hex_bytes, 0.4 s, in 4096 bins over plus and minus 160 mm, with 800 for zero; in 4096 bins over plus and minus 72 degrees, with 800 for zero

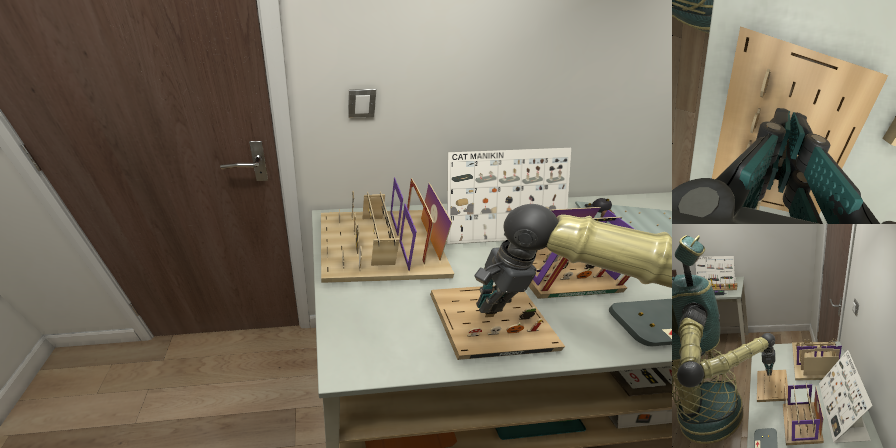R 362 578 437, 0 100 0, -9 0 100, 2. Base. Camera 674, 0 61 79, 100 0 0

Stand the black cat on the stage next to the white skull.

7FA7FB87C800800800FFF7FE8007FE
